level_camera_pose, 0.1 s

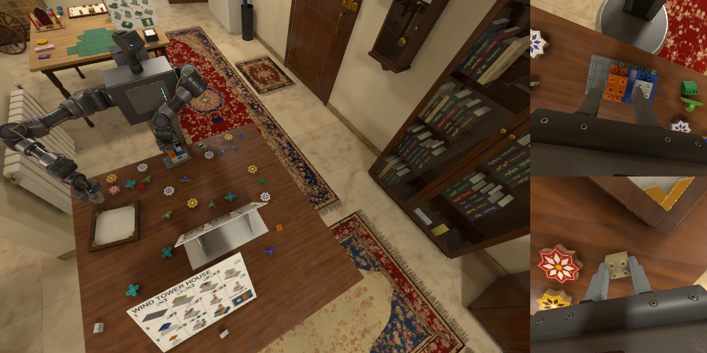R -874 1136 575, 0 100 0, -45 0 -89, 30. L -525 1044 875, -20 94 27, 81 0 59, 43. Base. Camera 1156, 4 83 55, 100 -5 0
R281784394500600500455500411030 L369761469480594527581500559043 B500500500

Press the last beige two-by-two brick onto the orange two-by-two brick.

R281784394500600499455500411000 L379756472480595523569497572048
